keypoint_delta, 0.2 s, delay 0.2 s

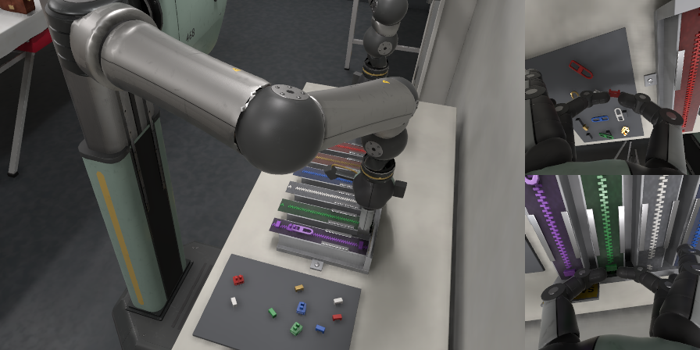R 212 706 634, 3 100 8, 32 -9 94, 12, tips 0 -17 129, 23 90 138, 0 13 131, -23 91 138. L 271 705 980, 2 100 4, -62 4 -78, 10, tips 0 17 129, 23 -96 135, 0 -11 131, -23 -91 138. Base. Camera 761, 0 67 74, 100 0 0

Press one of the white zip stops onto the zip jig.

R493448486493502486510500511t500493500i500510493m500508500r500510493 L512482418511499512490498502t500497499i500500500m500504498r500500500 B500500500
